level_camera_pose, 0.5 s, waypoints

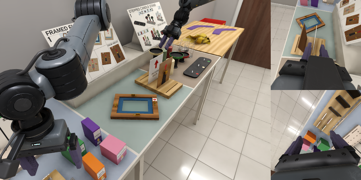R -189 379 218, 3 100 -2, -99 3 -15, 94. L 165 365 933, -51 64 -58, -75 0 66, 31. Base. Camera 589, 0 59 81, 100 0 0
R453595305503600498401503485094 L541591483449564442425500566031 B500500500

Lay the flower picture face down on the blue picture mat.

R453595304 L534600475449565443425500566031
